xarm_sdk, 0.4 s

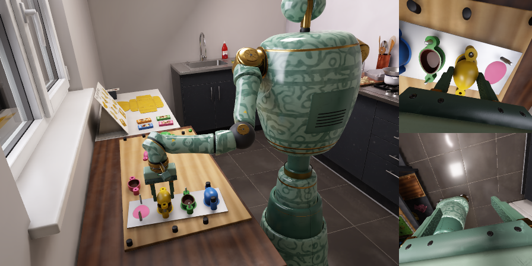R 434 -279 104, 0 0 -100, 0 -100 0, 110. L -125 643 78, 0 0 -100, 9 100 0, 51. Base. Camera -986 705 695, 89 -22 -40, -27 -96 -6
right.set_servo_cartesian([434.3, -278.7, 103.9, -180.0, 0.0, 0.0])
right.set_gripper_position(850)
left.set_servo_cartesian([-125.2, 642.8, 77.6, -179.7, -0.2, 174.9])
left.set_gripper_position(397)
base.move(0.0, 0.0, 0.0)

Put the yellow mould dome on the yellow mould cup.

right.set_servo_cartesian([434.4, -279.0, 103.9, -180.0, 0.0, 0.0])
left.set_servo_cartesian([-125.7, 643.0, 63.1, -179.8, -0.2, 175.0])
left.set_gripper_position(371)
base.move(0.2, 0.0, 0.0)
